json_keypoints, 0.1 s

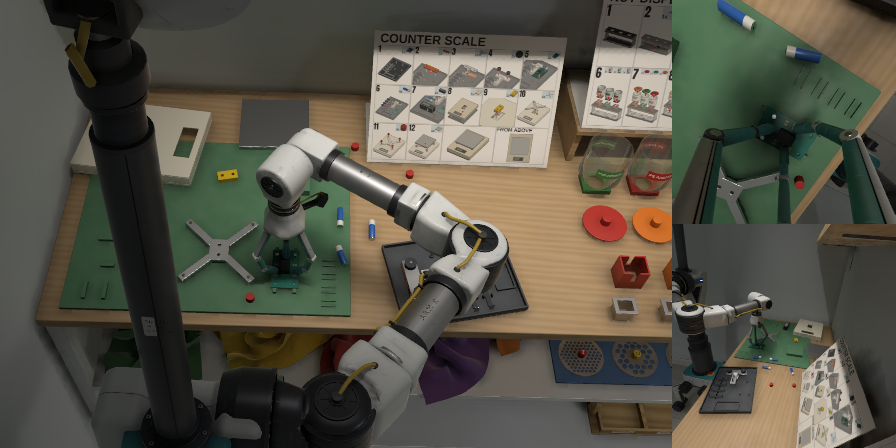R 524 -95 811, 0 -1 -100, -100 -4 0, 35, tips 0 -24 200, 21 12 199, -21 12 199. Base. Camera -349 -182 2161, 59 -1 -81, 5 -100 5
{"arm": {"points": [523.4, -94.0, 930.6, 551.0, -93.4, 810.6, 496.1, -95.8, 810.6], "thumb": [0.0, -24.0, 199.5], "index": [20.8, 11.6, 199.3], "middle": [-20.6, 12.1, 199.1]}, "base": [0.0, 0.0, 0.000]}

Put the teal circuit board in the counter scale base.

{"arm": {"points": [523.4, -94.1, 930.3, 542.1, -94.0, 810.3, 504.8, -95.6, 810.3], "thumb": [0.0, -13.0, 199.5], "index": [11.8, 6.6, 199.3], "middle": [-11.6, 7.1, 199.1]}, "base": [0.1, 0.0, 0.000]}
